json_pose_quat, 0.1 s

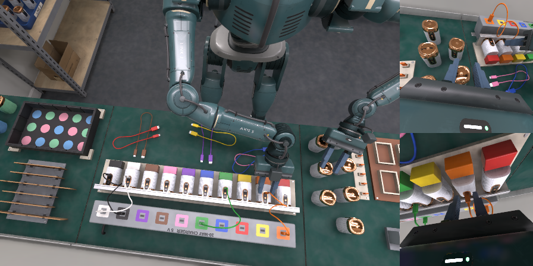R 525 85 79, 65 0 -76, 1 100 0, 30. L 432 287 104, 80 -25 -54, -30 -95 0, 34. Base. Camera 616 -124 825, -34 -4 -94, -10 99 -1
{"right": {"position": [0.525, 0.085, 0.079], "rotation": [0.348, 0.006, 0.938, 0.000], "gripper": 0.030}, "left": {"position": [0.432, 0.287, 0.104], "rotation": [0.075, 0.868, -0.132, 0.473], "gripper": 0.034}, "base": [0.000, 0.000, 0.000]}

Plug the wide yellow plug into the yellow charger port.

{"right": {"position": [0.524, 0.085, 0.081], "rotation": [0.347, 0.006, 0.938, 0.000]}}
